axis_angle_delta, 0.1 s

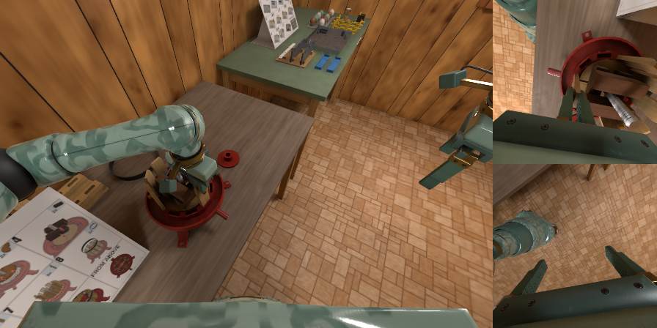R 365 -371 323, 1 1 -100, 70 -71 0, 110. L 396 128 173, 0 0 -100, 49 87 0, 9. Base. Camera 126 1 629, 61 1 -80, 1 -100 0

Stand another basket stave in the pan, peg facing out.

right position: 0.0 0.0 0.0
left position: 0.0 0.0 -0.2; rotation: 0.45 0.63 -0.64 0.1; gripper: 2.0
